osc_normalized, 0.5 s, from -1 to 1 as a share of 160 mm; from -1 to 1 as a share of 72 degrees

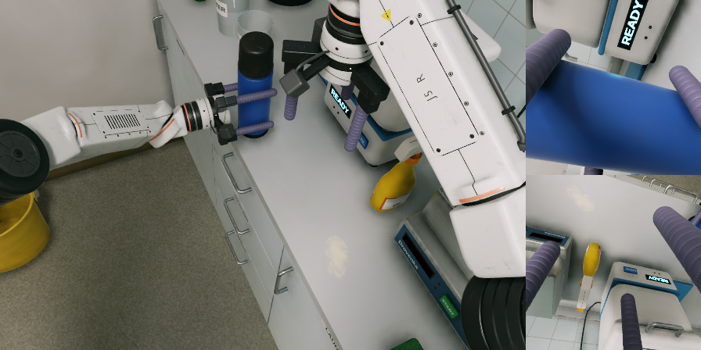R 678 -61 353, 0 0 -100, -30 95 0, 98. L 899 105 106, 64 -77 0, -38 -32 -86, 103. Camera 231 -100 833, 54 16 -83, 35 -94 5

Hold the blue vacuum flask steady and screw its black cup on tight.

[0.000, 0.000, 0.000, 0.000, 0.000, 0.000, -0.70, -0.016, 0.011, -0.004, 0.000, 0.000, 0.000, -1.00]
